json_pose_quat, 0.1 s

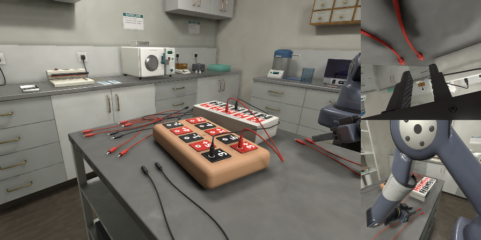R 430 -11 901, -26 -80 -54, 95 -31 0, 28. Base. Camera 1168 160 1170, -61 -72 -34, -77 64 2
{"arm": {"position": [0.430, -0.011, 0.901], "rotation": [0.285, 0.709, 0.515, -0.388], "gripper": 0.028}, "base": [0.000, 0.000, 0.000]}

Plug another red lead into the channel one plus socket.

{"arm": {"position": [0.430, -0.013, 0.901]}}
